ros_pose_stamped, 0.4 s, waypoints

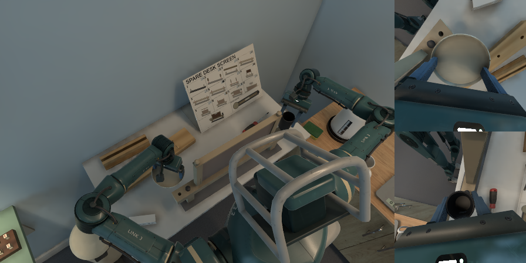R 331 -423 225, -21 48 -85, 91 41 1, 53. L 431 110 201, 0 0 -100, 82 57 0, 103. Base. Camera 14 256 1220, 42 -29 -86, -56 -83 0
right_pose: {position: {x: 0.3310, y: -0.4229, z: 0.2249}, orientation: {x: -0.521, y: -0.808, z: -0.151, w: 0.229}}
right_gripper: {position: 0.0526}
left_pose: {position: {x: 0.4314, y: 0.1104, z: 0.2010}, orientation: {x: 0.465, y: 0.885, z: 0.001, w: 0.001}}
left_gripper: {position: 0.1026}
base: {forward: 0.0000, left: 0.0000, turn_left: 0.000}

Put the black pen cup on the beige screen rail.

right_pose: {position: {x: 0.3331, y: -0.4269, z: 0.2132}, orientation: {x: -0.521, y: -0.810, z: -0.151, w: 0.224}}
right_gripper: {position: 0.0428}
left_pose: {position: {x: 0.3601, y: 0.1120, z: 0.1929}, orientation: {x: 0.465, y: 0.885, z: 0.000, w: 0.001}}
left_gripper: {position: 0.1056}
base: {forward: 0.0002, left: 0.0002, turn_left: 0.000}
